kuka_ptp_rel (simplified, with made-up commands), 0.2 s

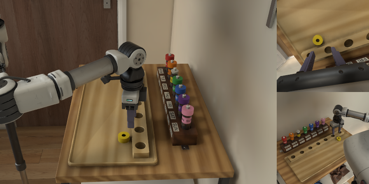R joints 54 95 -83 106 -84 95 -136, 728 -7 86, 1 0 -100, -15 99 0, 51. Torso joints 601. Base. Camera 939 -804 696, -20 83 -53, 97 25 2

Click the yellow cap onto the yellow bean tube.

PTP_REL {A1 3.12, A2 -1.37, A3 -1.53, A4 3.54, A5 -1.55, A6 -1.29, A7 0.20}
